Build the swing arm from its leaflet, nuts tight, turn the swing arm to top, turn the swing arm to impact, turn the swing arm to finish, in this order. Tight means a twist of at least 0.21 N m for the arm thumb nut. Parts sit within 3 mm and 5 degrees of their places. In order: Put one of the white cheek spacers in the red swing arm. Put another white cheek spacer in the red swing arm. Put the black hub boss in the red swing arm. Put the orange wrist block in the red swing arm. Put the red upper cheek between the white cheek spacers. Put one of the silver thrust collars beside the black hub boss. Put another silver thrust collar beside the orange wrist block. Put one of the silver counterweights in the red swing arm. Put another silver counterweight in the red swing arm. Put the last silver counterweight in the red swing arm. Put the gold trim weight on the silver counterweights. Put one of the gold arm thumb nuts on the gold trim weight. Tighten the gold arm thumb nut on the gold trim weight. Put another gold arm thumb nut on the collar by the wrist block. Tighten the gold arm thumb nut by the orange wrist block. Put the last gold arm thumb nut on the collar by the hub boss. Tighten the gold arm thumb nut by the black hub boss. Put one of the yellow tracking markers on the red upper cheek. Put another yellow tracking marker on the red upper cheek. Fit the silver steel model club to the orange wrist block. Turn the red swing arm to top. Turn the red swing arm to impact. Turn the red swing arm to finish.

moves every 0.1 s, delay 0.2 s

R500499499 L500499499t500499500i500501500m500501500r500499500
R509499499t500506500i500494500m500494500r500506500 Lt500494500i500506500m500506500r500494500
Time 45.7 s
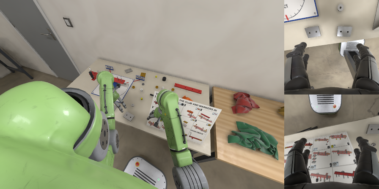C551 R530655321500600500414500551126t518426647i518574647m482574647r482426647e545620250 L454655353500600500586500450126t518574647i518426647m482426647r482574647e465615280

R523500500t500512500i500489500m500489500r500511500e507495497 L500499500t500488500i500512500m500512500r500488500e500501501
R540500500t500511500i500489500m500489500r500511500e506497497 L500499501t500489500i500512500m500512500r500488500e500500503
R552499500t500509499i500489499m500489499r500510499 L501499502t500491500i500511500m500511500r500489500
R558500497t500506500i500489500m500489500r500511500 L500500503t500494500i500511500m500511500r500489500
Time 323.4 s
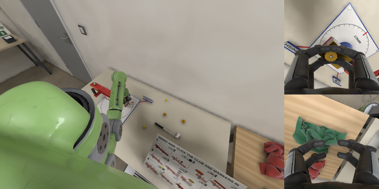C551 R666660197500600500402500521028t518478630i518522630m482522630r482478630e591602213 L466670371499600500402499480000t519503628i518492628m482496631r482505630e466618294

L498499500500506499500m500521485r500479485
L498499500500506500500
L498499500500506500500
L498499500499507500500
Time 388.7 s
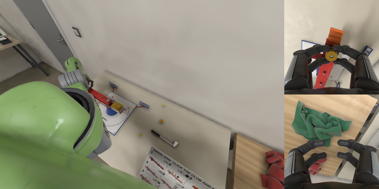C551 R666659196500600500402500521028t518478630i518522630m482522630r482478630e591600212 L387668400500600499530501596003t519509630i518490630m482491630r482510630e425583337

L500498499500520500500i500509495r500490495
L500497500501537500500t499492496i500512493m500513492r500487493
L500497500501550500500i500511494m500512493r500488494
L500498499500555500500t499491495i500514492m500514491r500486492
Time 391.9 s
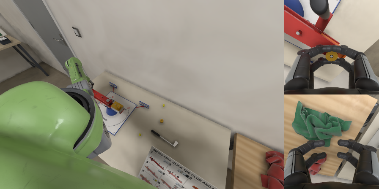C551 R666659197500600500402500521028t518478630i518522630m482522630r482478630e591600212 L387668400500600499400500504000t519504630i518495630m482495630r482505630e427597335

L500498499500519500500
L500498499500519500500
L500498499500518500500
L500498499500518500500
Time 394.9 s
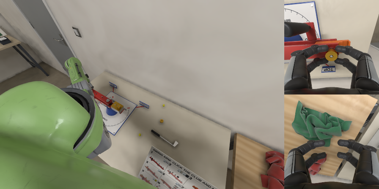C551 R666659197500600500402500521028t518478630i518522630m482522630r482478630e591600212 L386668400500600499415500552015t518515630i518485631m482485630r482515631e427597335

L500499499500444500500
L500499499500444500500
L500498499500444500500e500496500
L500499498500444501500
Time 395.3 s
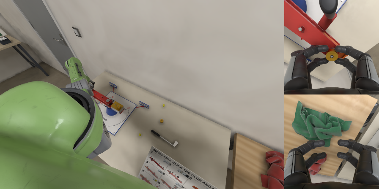C551 R666659196500600500402500521028t518478630i518522630m482522630r482478630e591600212 L387668400500600499406500466015t518515630i518485631m482485630r482515631e426594335

L500499499500443501500
L500499499500444500500
L500499499500444500500
L500499499500444500500e499495500
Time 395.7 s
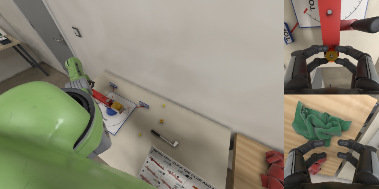C551 R666659196500600500402500521028t518478630i518522630m482522630r482478630e591600212 L387668400500600499459499409015t518515630i518485631m482485630r482515631e426592335

L500499499500444500500
L500499498500444501500
L500498499500444501500
L501500498500444500500
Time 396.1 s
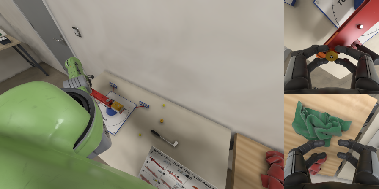C551 R666659196500600500402500521028t518478630i518522630m482522630r482478630e591600212 L387667400500600499528499404015t518515630i518485631m482485630r482515631e426590336

L500498499501444501500
L500499498500444501500
L500499499500444500500
L500499499500444500500
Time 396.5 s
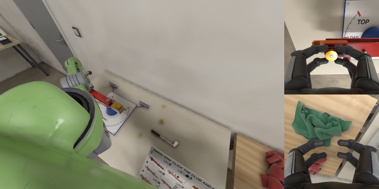C551 R666659196500600500402500521028t518478630i518522630m482522630r482478630e591600212 L387667400500600499588500453015t518515630i518485631m482485630r482515631e426586336

L500499499500444501500
L500499499500444501500
L500499499501444501500
L500499499501444500500
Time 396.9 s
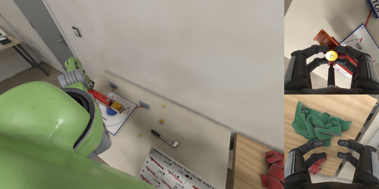C551 R666659196500600500402500521028t518478630i518522630m482522630r482478630e591600212 L387667400500600499592500540015t518515630i518485631m482485630r482515631e425582337

L500499499500444500500
L500499499500451500500
L500499499500470501500
hold
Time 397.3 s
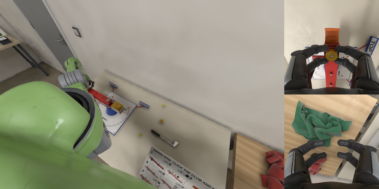C551 R666659197500600500402500521028t518478630i518522630m482522630r482478630e591600212 L386667400500600500539500592015t518515630i518485631m482485630r482515631e425582337

L500499499500499500500
hold
hold
Lt500497500i500504500m500504500r500496500
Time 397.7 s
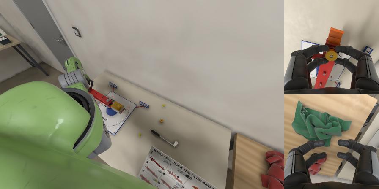C551 R666659196500600500402500521028t518478630i518522630m482522630r482478630e591600212 L386668400500600499530501595015t518515630i518485631m482485630r482515631e425583337

Lt500496500i500505500m500505500r500495500
Lt500496500i500505500r500495500
Lt500496500i500505500m500505500r500495500
Li500505500m500505500r500494500
Lt500497501i500506500m500505500
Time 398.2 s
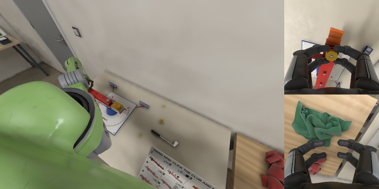C551 R666659196500600500402500521028t518478630i518522630m482522630r482478630e591600212 L386667400500600499530501595007t518512630i518489631m482489631r482511631e425583337

L500499498500502500500t500496500m500505499r500495499e502504498
L500499499500509500500t500496500m500505499
L500500499500520500500t500499499i500503498m500503499r500497498
L500499499500536500500t500494496i500511493m500510494r500489493
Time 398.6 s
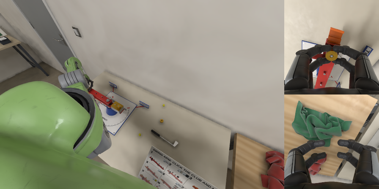C551 R666659197500600500402500521028t518478630i518522630m482522630r482478630e591600212 L386667400500600499531501595001t518509631i518492632m482492632r482508632e425583337

L500499498500549499500t500490492i500519487m500517488r500481487
L500499499500556499500t500488491i500522484m500519485r500478484
L500498499500557500500
L501498499501557500500m500517487
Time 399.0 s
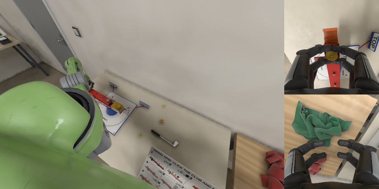C551 R666659196500600500402500521028t518478630i518522630m482522630r482478630e591600212 L387668400500600499576500564000t518505629i518493631m482497630r482508631e426586336

L500498499501553499500t500490493i500523485r500476485
L500498499500540499500
L500498499500528500500t500491493i500521486m500515487r500478486
L501499498500497500500t499490491i500524484m500519485r500476484
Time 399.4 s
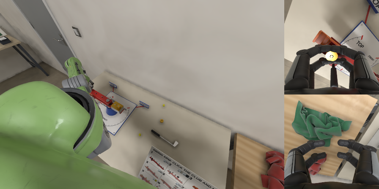C551 R666659196500600500402500521028t518478630i518522630m482522630r482478630e591600212 L386668400500600499600499496000t519503629i518492631m482498630r482508631e426589336

Lt499495496i500515492m500510493r500486492
hold
Lt499489491i500524484m500519485r500478484
hold
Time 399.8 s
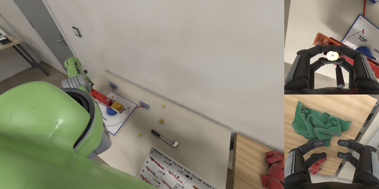C551 R666659196500600500402500521028t518478630i518522630m482522630r482478630e591600212 L386667400500600499600500494000t519503630i518493631m482497631r482506631e426588336

hold
L502500498500503500500
L502500498500505500500
L502500498500504500500t499495496i500512492m500509493r500488493
hold
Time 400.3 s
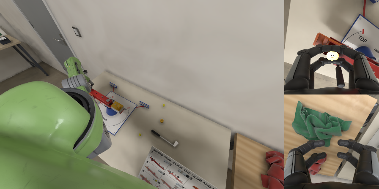C551 R666659196500600500402500521028t518478630i518522630m482522630r482478630e591600212 L386667400500600499600500491000t519503630i518494632m482497631r482506631e426588336

L502500498500501500500
Lt499494495i500515491m500511492r500487492
hold
L501500498500503500500
L501500498500506500500
hold
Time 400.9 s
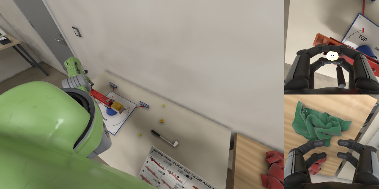C551 R666659196500600500402500521028t518478630i518522630m482522630r482478630e591600212 L386667400500600499599500489000t519503630i518493632m482497631r482506631e426588336

Lt499495496i500514492m500510493
hold
hold
Lt499496496i500513492m500508493r500489493
Lt499503498i500504495m500500496r500497496
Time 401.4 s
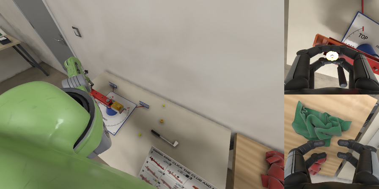C551 R666659196500600500402500521028t518478630i518522630m482522630r482478630e591600212 L386667400500600499599500484000t519503630i518493632m482497631r482506631e426589336

Lt500510500i500493498m500490499r500508499
L500499499t500513502i500489499m500486500r500513500
Lt500513503i500488501m500485502r500514501
Lt500507500i500491501r500511501
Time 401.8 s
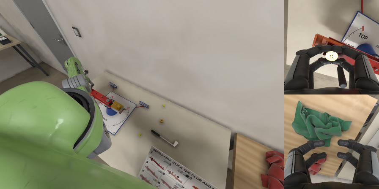C551 R666659196500600500402500521028t518478630i518522630m482522630r482478630e591600212 L386668400500600499599499484000t518508629i518492630m482494629r482506629e426589336

Lt500502499i500497500m500497500r500504500
Lt500499499r500499500
Li500501500m500501500r500498500
Li500501500m500501500
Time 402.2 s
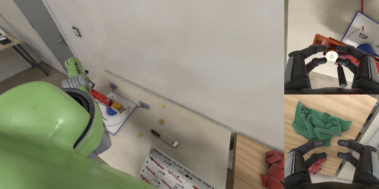C551 R666659197500600500402500521028t518478630i518522630m482522630r482478630e591600212 L386667400500600499599500484022t519519631i518481630m482481630r482519630e426589336

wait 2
Lt500506500i500495500m500495500r500506500
L500498499t500507500i500493500m500493500r500507500
Li500494500m500494500
L500497499t500502500
Lr500501500e501506497
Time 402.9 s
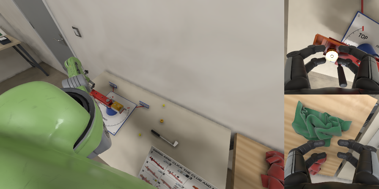C551 R666659196500600500402500521028t518478630i518522630m482522630r482478630e591600212 L386667400500600499599500484031t519524631i518477630m482477630r482523630e426589336

L501496498500501500500
L507488496500502500500e506508494
L516479495501504500500
L535485489500508500500
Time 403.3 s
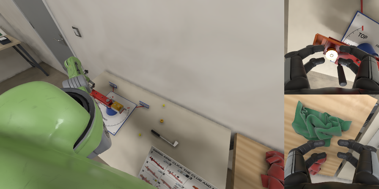C551 R666659196500600500402500521028t518478630i518522630m482522630r482478630e591600212 L387666400500600499599500483034t519525631i518475630m482475630r482525630e426590336

L554496483500512499500
L564502480500514499500
L565504480499515500500
L564505480499516500500
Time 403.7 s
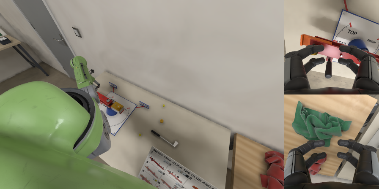C551 R666660196500600500402500521028t518478630i518522630m482522630r482478630e591600212 L403663395500600500596500471034t519525631i518475630m482475630r482525630e436598328

L564506480499515499500
L564507479499515498500
L563507479499515499500
L563508479499515499500
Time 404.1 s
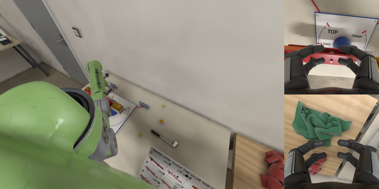C551 R666660197500600500402500521028t518478630i518522630m482522630r482478630e591600213 L432665387500600501586501449034t519525631i518475630m482475630r482525630e454608313

L563509478499515499500e523512475
L563511477499515499500e520512476
L562512477499515499500e518510478
L561513477499515499500e516508480
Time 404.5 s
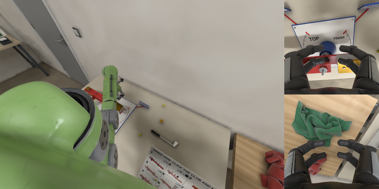C551 R666660197500600500402500521028t518478630i518522630m482522630r482478630e591600213 L458668378499600500573501432034t519525631i518475630m482475630r482525630e464613302

L561516476499515498500
L560517476499515498500
L560517476500515499500
L559518475500515499500
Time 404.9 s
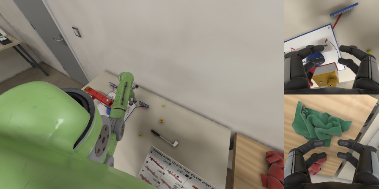C551 R666659197500600500402500521028t518478630i518522630m482522630r482478630e591600213 L483673369500600500557500418034t519525631i518475630m482475630r482525630e470616294

L559518473500515499500
L558519473499515499500
L558519473500514499500
L557518472500514499500
